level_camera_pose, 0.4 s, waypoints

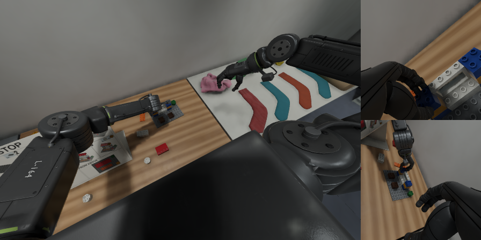R 195 366 375, 0 100 0, -91 0 40, 44, tips 13 10 104, 20 67 105, 5 67 105, -8 34 56, -18 33 50. L -163 594 424, -1 100 3, 52 3 -85, 25, tips 12 -20 104, 21 -58 105, 5 -59 104, -9 -36 47, -18 -35 43. Base. Camera 659, 0 86 51, 100 0 0
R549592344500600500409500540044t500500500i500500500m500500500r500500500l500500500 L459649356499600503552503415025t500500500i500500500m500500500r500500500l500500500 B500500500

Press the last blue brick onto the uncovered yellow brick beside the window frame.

Ri500501500m500501500 L459649356499600503552503415026t500501500i500499500m500499500
